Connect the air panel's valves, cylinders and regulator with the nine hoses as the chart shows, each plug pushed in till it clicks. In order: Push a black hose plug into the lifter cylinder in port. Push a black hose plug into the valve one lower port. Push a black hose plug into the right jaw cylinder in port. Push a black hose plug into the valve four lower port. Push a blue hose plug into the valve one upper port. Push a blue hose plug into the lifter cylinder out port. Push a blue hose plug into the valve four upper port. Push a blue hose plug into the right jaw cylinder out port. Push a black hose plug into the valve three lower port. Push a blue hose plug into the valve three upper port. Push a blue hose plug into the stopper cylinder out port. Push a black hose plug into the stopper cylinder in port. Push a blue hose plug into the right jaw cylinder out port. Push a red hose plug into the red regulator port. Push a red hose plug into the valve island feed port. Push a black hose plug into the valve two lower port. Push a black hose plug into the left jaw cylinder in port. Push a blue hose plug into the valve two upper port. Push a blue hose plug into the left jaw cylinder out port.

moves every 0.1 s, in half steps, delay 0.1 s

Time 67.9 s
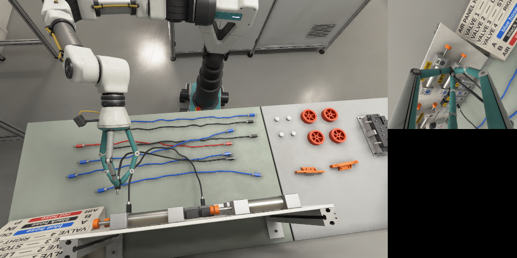C569 R464650262509545411496589545008t500488696i508505698m493506697e407625398

hold
Rt500522492i449479467m550478466
hold
hold
hold
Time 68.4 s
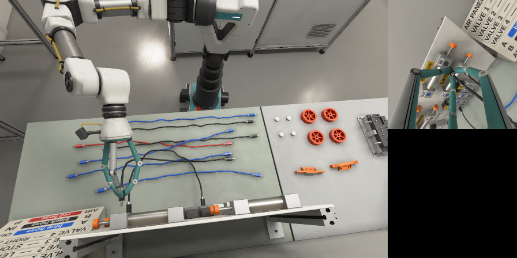C569 R465651258510544411495590544008t500488696i508505698m493506697e408625396

hold
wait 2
R504496499
R505494495498500500500
R505494491t500521493i448479466m551478466
R504496488
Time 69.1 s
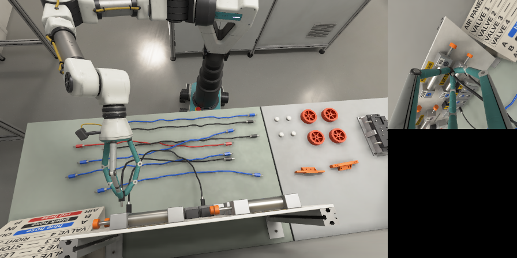C569 R466651257510543411495590543008t500488696i508505698m493506697e408625395

R504496486498502500500
R504496486
R506496487
R506496487
R506496487
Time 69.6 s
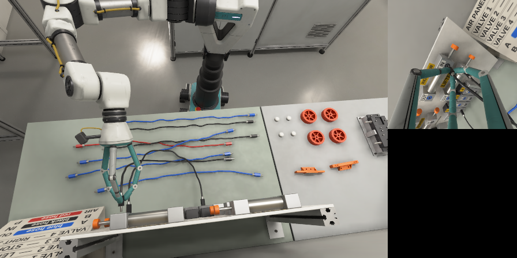C569 R466651254510543410496590542008t500487697i508505698m493506697e409625393

R506496487
R506496487
R506496485t500520493i448480466
R505496482m550479467
R505496481
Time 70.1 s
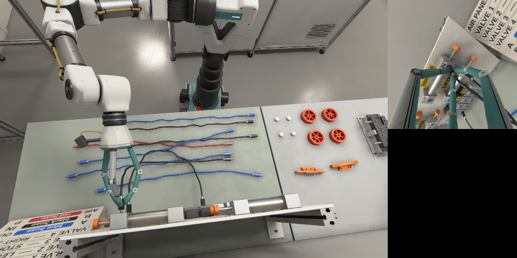C569 R466651252510543410496590542008t500488697i508506698m493506697e410624391

R505494482
R507496479
R507496477
R506496475t500528486i455471471m543471472
R506496477
